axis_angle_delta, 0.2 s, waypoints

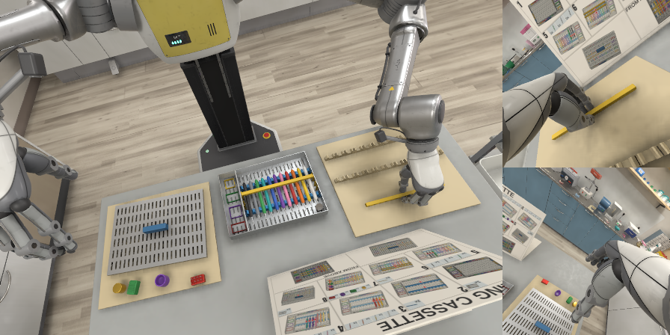R 680 -207 395, 0 0 -100, 100 0 0, 104, tips 9 -10 133, 25 112 135, 7 113 135, -11 113 131. L 681 458 24, 0 0 -100, -100 -2 0, 8, tips 16 -37 134, 25 -62 135, 7 -61 136, -11 -43 71. Base. Camera 882 85 721, -50 -2 -87, 21 97 -15

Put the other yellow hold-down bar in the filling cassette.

right position: 0.0 0.0 0.0
left position: 0.0 0.0 -0.2; rotation: -0.41 0.85 0.32 0.1; gripper: 0.0; thumb: 0.0 -0.3 -0.1; index: 0.0 0.2 0.0; middle: 0.0 0.3 0.0; ring: 0.0 0.0 0.0
base: 0.0 0.0 0.0
